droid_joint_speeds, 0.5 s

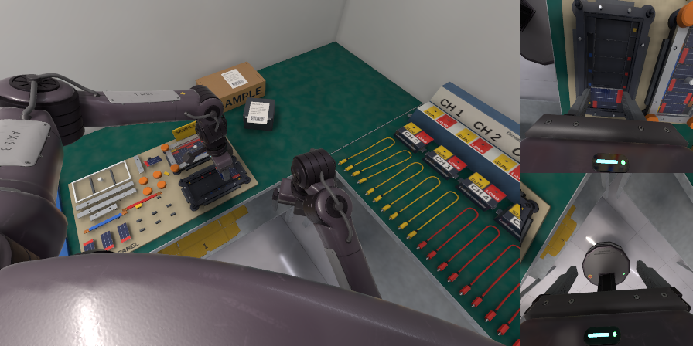R joints 0 0 -32 114 0 -114 33, 374 -34 142, 0 0 -100, 0 -100 0, 110. L joints 78 40 -107 81 -64 -6 86, 503 231 57, 0 0 -100, 72 69 0, 58. Torso joints 823. Camera 123 15 719, 51 11 -85, 21 -98 0

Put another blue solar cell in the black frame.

[0.00, 0.00, 0.00, 0.00, 0.00, 0.00, 0.00, 0.00, -0.03, -0.07, 0.00, -0.10, 0.02, 0.01, -0.02, 0.51, 0.000]
